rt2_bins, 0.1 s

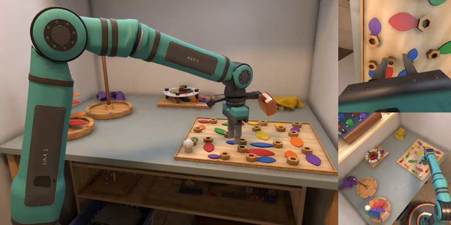R 471 -529 56, 0 0 -100, 92 40 -1, 42. Base. Camera -456 -512 456, 93 22 -31, 21 -98 -4

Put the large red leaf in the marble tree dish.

0 126 123 127 129 127 128 158 128 128 128
